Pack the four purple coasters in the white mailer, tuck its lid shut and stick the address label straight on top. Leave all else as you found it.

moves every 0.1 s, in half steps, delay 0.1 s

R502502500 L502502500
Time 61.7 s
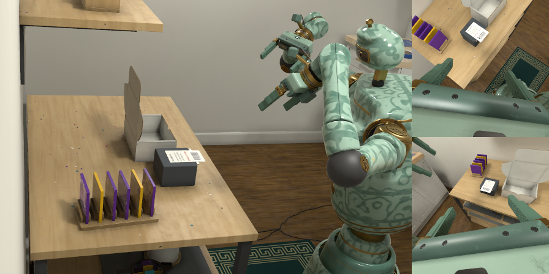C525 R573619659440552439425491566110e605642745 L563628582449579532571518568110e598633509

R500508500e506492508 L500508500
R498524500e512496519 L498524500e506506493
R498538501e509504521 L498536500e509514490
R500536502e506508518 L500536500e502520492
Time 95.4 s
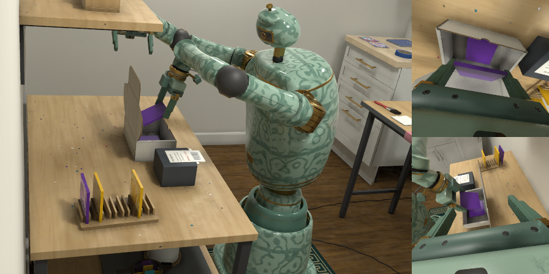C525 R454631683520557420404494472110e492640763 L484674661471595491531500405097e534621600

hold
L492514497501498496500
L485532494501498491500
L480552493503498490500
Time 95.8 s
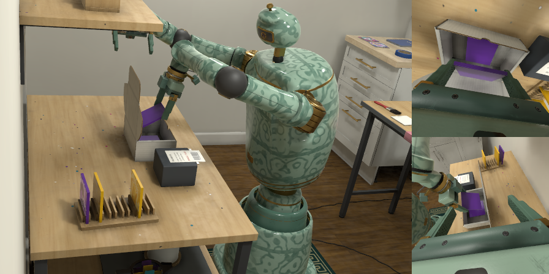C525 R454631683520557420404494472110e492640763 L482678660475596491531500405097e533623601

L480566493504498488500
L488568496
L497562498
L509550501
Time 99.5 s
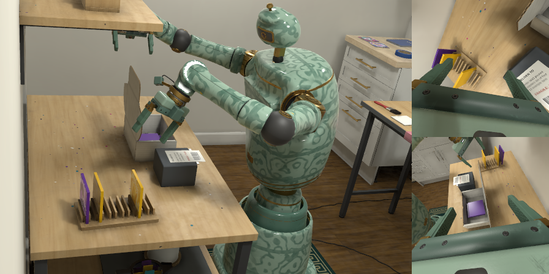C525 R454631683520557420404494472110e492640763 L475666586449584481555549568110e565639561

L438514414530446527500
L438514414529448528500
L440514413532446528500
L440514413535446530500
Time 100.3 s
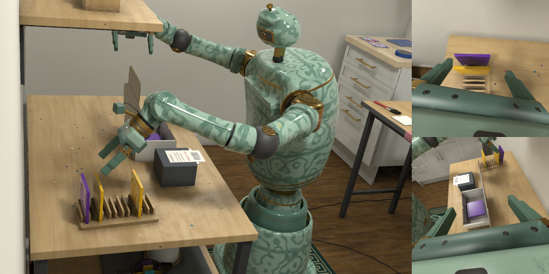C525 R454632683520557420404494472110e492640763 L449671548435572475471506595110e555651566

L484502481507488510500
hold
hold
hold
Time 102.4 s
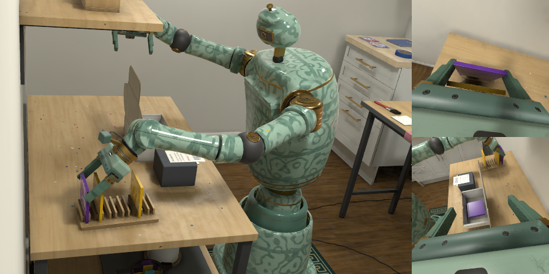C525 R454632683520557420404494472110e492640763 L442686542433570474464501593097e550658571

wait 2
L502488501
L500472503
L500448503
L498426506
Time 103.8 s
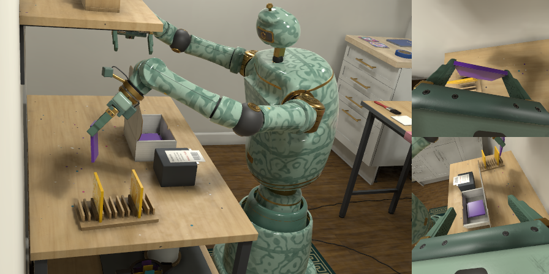C525 R454632683520557420404494471110e492640763 L445653572438575476504533594097e547637574

L563506587472540480500
L569512582475540480500
L575516578475540480500
L577520575477540481500
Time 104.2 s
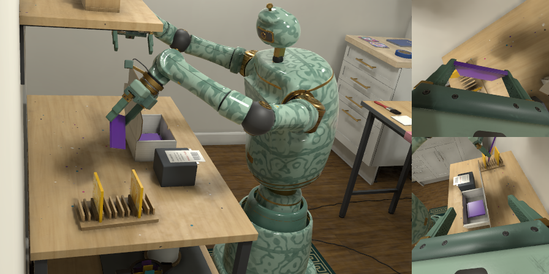C525 R454632683520557420404494471110e492640763 L457654588441578478533547582097e552634570

L578522573477540481500
L579522571477542481500
L579524571475544480500
L578526573475546480500
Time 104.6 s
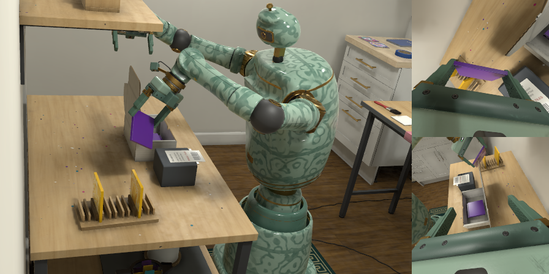C525 R454631683520557420404494471110e492640763 L477659605446582480565555552097e559630567

L576526576475550480500
L571526580474556479500
L562526586470562476500
L551526590469568475500
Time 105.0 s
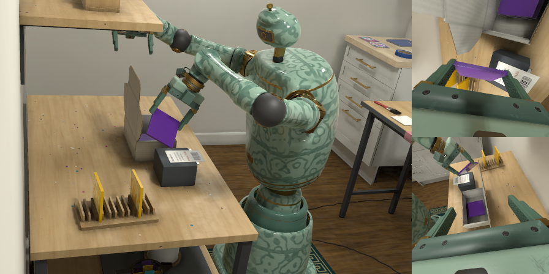C525 R454631683520557420404494471110e492640763 L492665623452586483587550508097e557625570

L533526595470574473500
L513524595470580473500
L490520593469582475500
L473516589470582476500
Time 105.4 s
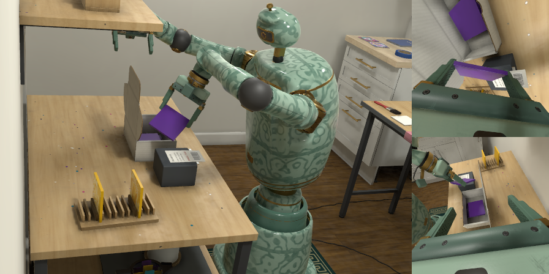C525 R454632683520557420404494472110e492640763 L495670643461591486580526446097e546619583

L460518584475584477500
L452518574478580479500e454502571
L460514553484562484500
L473510535491540491500
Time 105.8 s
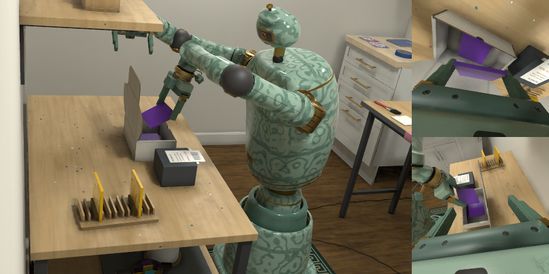C525 R454632683520557420404494472110e492640763 L487673658469595489543504410097e537618596

L487506518497520498500
hold
hold
L501500498500500500500
hold
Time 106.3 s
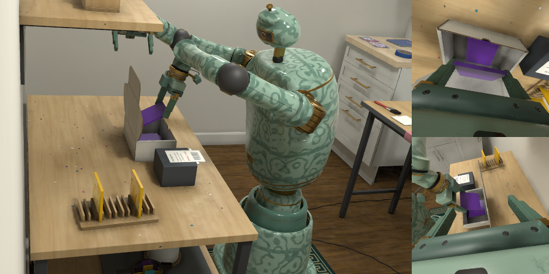C525 R454631683520557420404494472110e492640763 L484674661471595491531500405097e535619601

hold
L492512497501500496500
L485528494503500490500
L480546493504498488500
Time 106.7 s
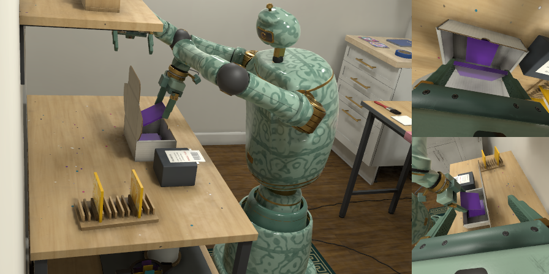C525 R454631683520557420404494472110e492640763 L483676660474596491531500405097e534621602

L480560493504498491500
L489562495503500495500
L500558497
L509548501
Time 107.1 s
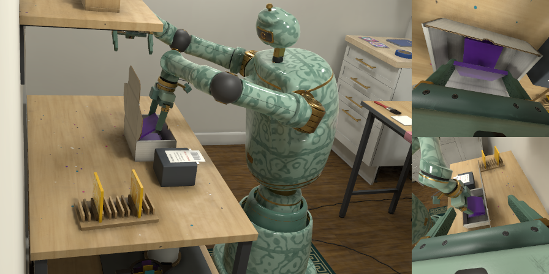C525 R454632683520557420404494472110e492640763 L479687659480598494531500405097e531628602

L515540506
L518540506
L514538505
L509530504
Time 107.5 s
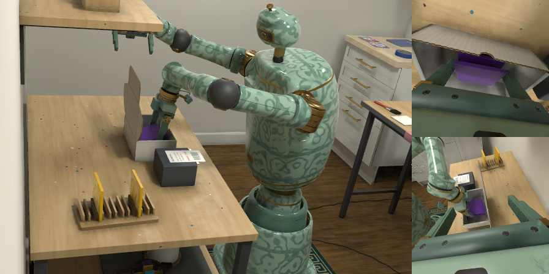C525 R454631683520557420404494472110e492640763 L482697660478597492532500405098e530633601

L508522503502500497512
hold
hold
hold
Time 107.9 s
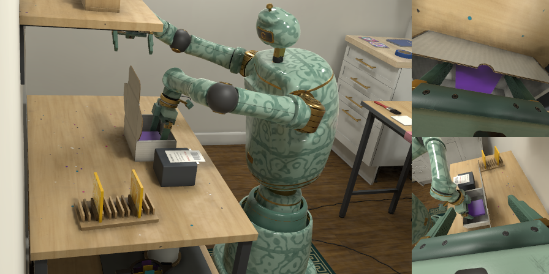C525 R454632683520557420404494472110e492640763 L483700660479598493532500405110e529634601

hold
L500502500
hold
hold
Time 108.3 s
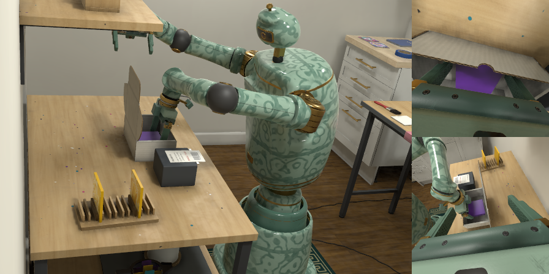C525 R454631683520557420404494472110e492640763 L482700660480598493532500405110e529635601

hold
R503510490500500500485 L502484501
R503522475499500502460 L503462500
R505540459499500502460 L506436495500496503500
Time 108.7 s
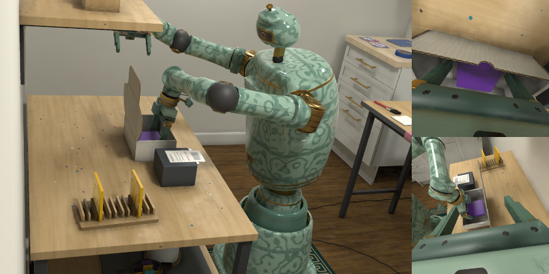C525 R454634680520557420404494472070e492642762 L482696660479598493532500405110e530632601

R506552443500498500462 L510420485501490506500
R510552438 L514420466503476512500
R510548441502500501495 L521428446507462517492
R511542447 L524442436516456509500e546486432
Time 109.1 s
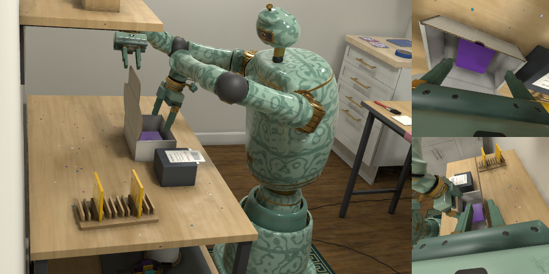C525 R456645667521558421405494471026e490648756 L486679653472596492548507412110e537622593

R514536453499500502497 L522456432528452498480
R511528464 L517468431538450488500
R506518477500502500484 L516474433546450481489
R504508491 L514476432548450478500
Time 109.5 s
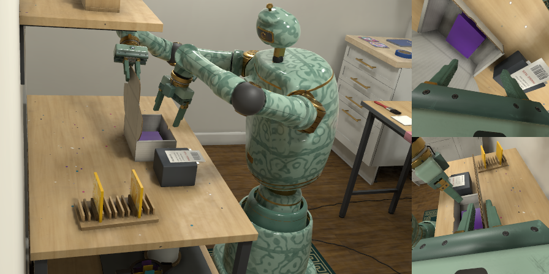C525 R457650659520558421405493471009e490651752 L489671639478597506574521436079e545625581

R504504498499500502500 L513474430548450478488
R506502502495498511500 L512474432550450479500
R508502503494500523500 L508474434550452479489
R512504504489500539497e506532533 L489476440547452479500
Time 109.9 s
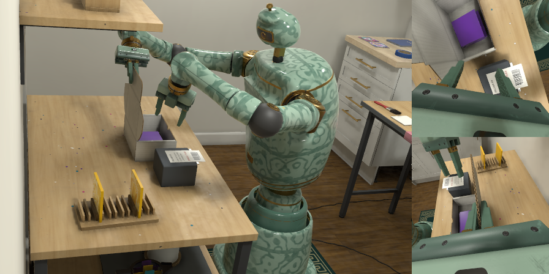C525 R458651659517557420405487471005e490653753 L491664624486592537595523478056e557634567

R517504504483500552500 L468478448544454480488
R515506506480500559505 L441484458540458482500
R515508506480500562500 L424488465538460485496
R515508506480498559500 L436492476528470488500
